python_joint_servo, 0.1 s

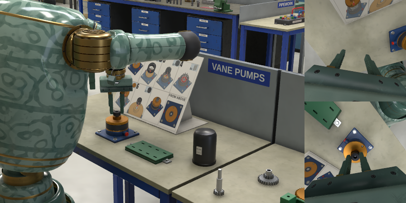R joints 102 12 -103 118 -128 96 22, 372 -3 94, 0 0 -100, -83 56 0, 26. L joints 74 53 -63 128 122 -127 -99, 428 221 131, 0 0 -100, -55 -84 0, 60. Torso joints 194. Base. Camera -616 -1279 659, 64 70 -31, 74 -67 0
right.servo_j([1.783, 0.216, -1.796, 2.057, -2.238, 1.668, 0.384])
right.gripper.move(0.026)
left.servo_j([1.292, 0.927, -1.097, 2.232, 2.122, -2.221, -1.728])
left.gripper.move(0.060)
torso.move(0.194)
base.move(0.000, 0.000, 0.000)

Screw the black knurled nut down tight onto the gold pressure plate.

right.servo_j([1.711, 0.232, -1.736, 2.061, -2.320, 1.757, 0.823])
right.gripper.move(0.000)
